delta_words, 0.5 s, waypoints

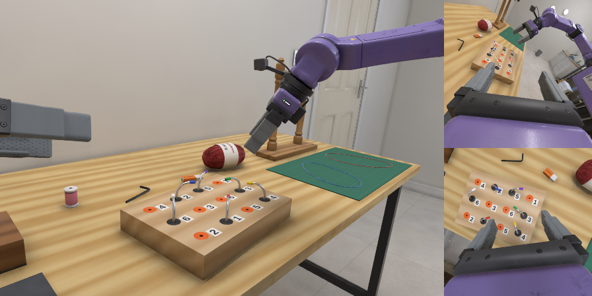R 81 151 653, -52 85 13, 19 -4 98, 94. L -182 91 342, 67 21 71, 72 -39 -57, 94. Camera 327, 2 26 97, 100 -6 0

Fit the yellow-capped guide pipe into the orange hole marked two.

R left 2 down 10 near 16 tipnear 2 ccw 2 tipright 3 L right 0
